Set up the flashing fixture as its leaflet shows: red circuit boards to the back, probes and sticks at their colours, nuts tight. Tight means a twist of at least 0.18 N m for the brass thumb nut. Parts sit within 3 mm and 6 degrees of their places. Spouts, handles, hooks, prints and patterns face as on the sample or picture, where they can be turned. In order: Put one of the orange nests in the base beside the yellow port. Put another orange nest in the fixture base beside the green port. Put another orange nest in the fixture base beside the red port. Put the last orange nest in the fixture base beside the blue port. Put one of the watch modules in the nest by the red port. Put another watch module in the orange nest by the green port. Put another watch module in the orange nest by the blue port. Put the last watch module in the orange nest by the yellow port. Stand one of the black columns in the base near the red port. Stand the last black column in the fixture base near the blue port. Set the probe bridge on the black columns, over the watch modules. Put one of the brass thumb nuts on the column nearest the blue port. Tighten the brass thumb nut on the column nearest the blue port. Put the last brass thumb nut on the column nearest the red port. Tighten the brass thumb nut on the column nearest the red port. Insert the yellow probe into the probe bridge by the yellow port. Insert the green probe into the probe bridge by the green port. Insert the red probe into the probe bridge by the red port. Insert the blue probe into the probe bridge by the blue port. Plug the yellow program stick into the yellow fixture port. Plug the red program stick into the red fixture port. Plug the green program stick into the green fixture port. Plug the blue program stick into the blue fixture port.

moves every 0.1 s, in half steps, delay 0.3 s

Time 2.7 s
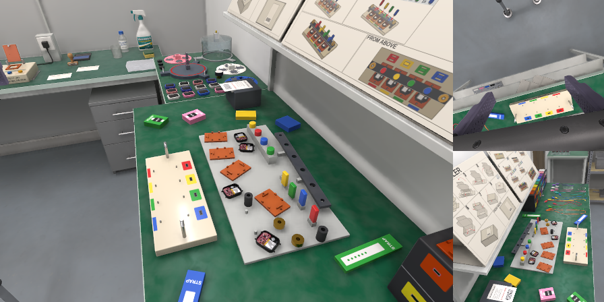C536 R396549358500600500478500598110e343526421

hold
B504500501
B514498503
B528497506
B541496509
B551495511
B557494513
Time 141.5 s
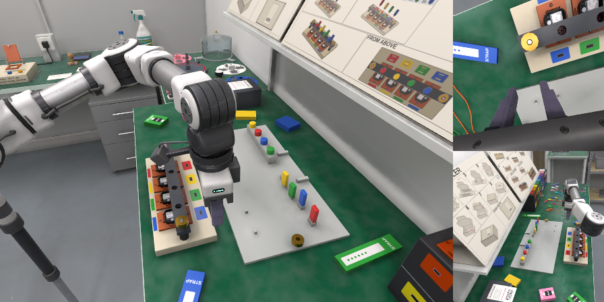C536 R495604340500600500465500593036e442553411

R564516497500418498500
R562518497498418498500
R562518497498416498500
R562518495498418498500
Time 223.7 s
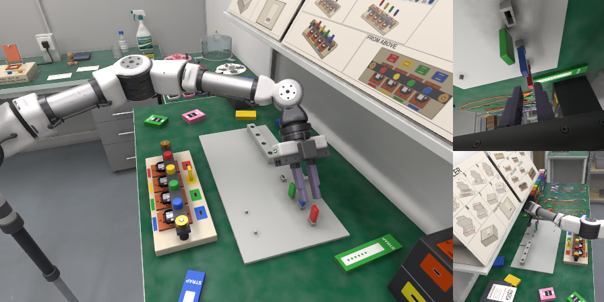C536 R543610354518574435597500526019e445562410

R499498504498500500500
R501496508496502499500
R504500503500502500500
R506508491504502503500
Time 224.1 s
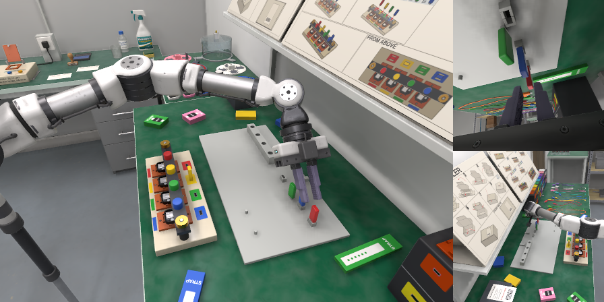C536 R543609354518573435596499526019e444562410

R506520479504502503500
R507530473
R506530477
R504522480
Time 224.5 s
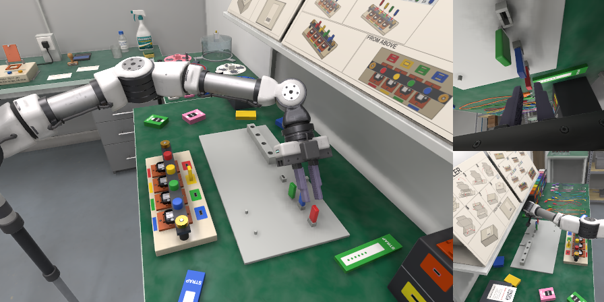C536 R544611352516574435597500525019e446564408

R502512488
hold
hold
R500500500500500500487
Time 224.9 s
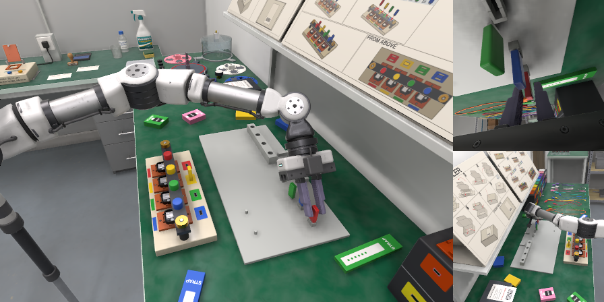C536 R545616348516574435597500525019e448566406

hold
hold
hold
hold
hold
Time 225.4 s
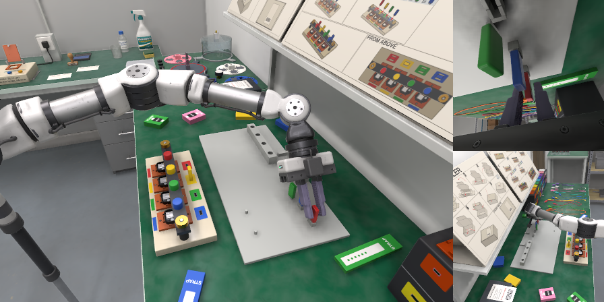C536 R545616348516574435597500525009e448566406

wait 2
R500486500
R498474502
R491468504498500498500
R480470511496500497500
